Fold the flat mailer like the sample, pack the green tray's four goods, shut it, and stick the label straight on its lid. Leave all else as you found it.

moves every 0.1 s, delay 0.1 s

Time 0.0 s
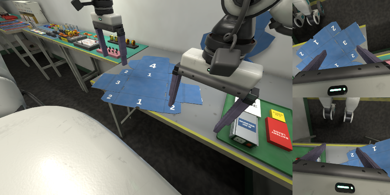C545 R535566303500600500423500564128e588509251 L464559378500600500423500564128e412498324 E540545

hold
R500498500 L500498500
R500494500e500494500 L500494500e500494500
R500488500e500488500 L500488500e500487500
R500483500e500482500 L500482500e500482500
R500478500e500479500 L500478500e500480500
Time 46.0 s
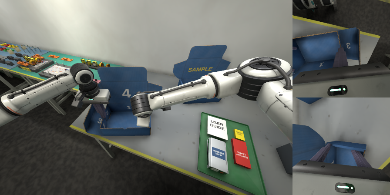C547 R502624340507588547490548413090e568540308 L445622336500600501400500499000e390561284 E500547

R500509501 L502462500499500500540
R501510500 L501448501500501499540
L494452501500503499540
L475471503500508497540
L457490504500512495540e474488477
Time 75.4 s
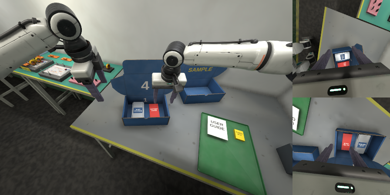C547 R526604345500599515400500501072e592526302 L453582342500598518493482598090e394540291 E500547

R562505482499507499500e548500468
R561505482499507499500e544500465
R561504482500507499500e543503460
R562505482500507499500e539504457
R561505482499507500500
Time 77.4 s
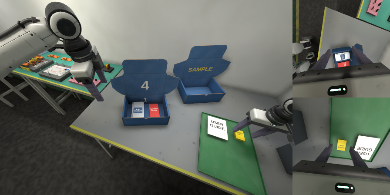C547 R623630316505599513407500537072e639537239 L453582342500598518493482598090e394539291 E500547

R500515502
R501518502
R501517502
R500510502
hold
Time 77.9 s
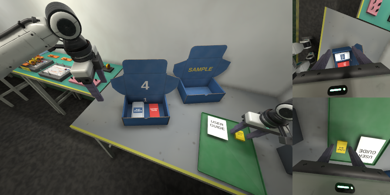C547 R624637317505599513407500537063e638538242 L453582342500598518493482598090e394539291 E500547

hold
hold
hold
R500500500500500500474
hold
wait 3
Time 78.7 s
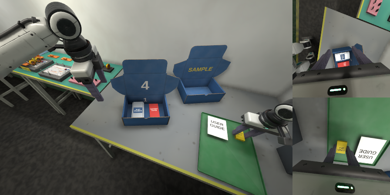C547 R623638317505599513407500537039e638538243 L453582342500598518493482598090e394539291 E500547

hold
R500485500500500500497
R500459500
R496441502
R488438504500499500500
R473450508499497500500
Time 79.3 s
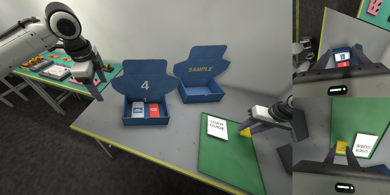C547 R623623317505599514407500537039e639537238 L453582342500598518493482598090e394539291 E500547

R456469514499495500500e496490527 Le500500501
R443485519499493500500e492487540
R439494520500493500500
R438499520500493500500
R438500520500493500500
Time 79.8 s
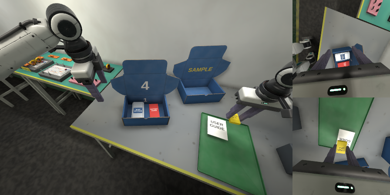C547 R599607325504599513404500528039e636532253 L453583342500598517493483598090e394540291 E500547

R438500520500492501500e475491550
R438500519500492501500e471491548
R438500520500493501500e466493547
R437500520501493501500e460496546
R438500520501493500500e459498541
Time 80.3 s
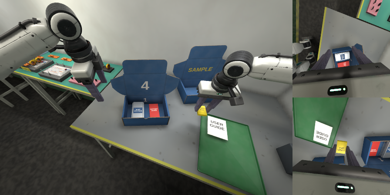C547 R565607336502599513401500515039e621528280 L453582342500598518493482598090e394540291 E500547

R438500519500493500500e455500538
R438500520500492501500e453500533
R438501520501492501500e450502529
R439506520501494501500e448506525
R441514520501496501500e444511522
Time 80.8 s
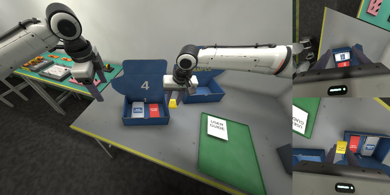C547 R531607346501599513400500501039e595528300 L453582342500598518493482598090e394540291 E500547

R456514516501497500500
R479508508
hold
hold
hold
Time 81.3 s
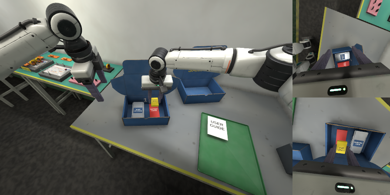C547 R512612352500599514400501497039e577532307 L453582342500598518493482598090e394540291 E500547

hold
hold
hold
R501500500
hold
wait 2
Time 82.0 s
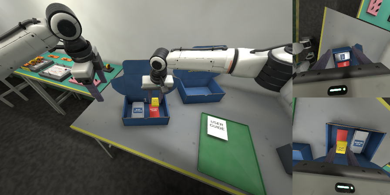C547 R513612352500599514400500497039e578532307 L453582342500598518493482598090e394540291 E500547

R501503503
R502508505500499500500
R502522503
R501535501
R500539501
R500535501e493517501
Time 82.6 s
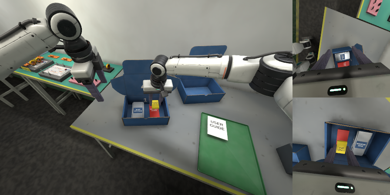C547 R514622354500599514400500496039e577537307 L453582342500598518493482598090e394540291 E500547

R500527500e496512500
R499518500e497510500
R500509499e499505500
R500502500
hold
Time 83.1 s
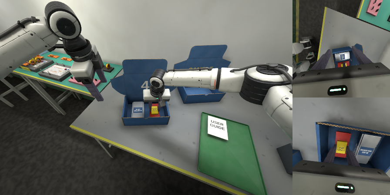C547 R513634354500599514400500496039e574543307 L453582342500598518493482598090e394540291 E500547

hold
R500500500500500500531
hold
hold
hold
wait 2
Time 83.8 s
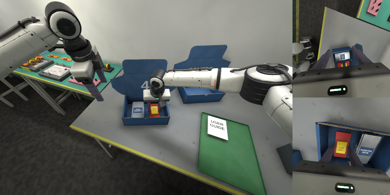C547 R514634354500599514400500496067e574543307 L453582342500598518493482598090e394540291 E500547

R500495499
R500473496
R501448492
R507438489500501500500e518463496
R516442486500502500500
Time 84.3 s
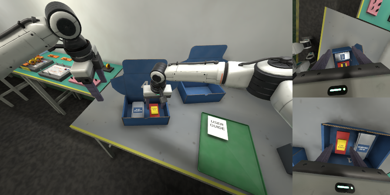C547 R514622352499599515400500496070e578537307 L453582342500598518493482598090e394540291 E500547

R534460484500505500500
R551479483501507500500
R561494483502509499500e554494474
R564502483502510499500e551496470
R564507483501510499500e549501466
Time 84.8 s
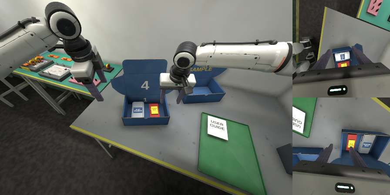C547 R534604344501598518400500506070e599526298 L453582342500598518493482598090e394540291 E500547

R565507483502509499500e547504461
R564506483502509499500
R563507483502510499500
R563509484502510499500
R563512483502509499500
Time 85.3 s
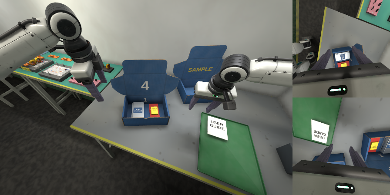C547 R569607335505597522403500524070e625529276 L453582342500598518493482598090e394540291 E500547

R561518483502509499500
R555521483502508499500
R533514490501505499500
R511505497
hold
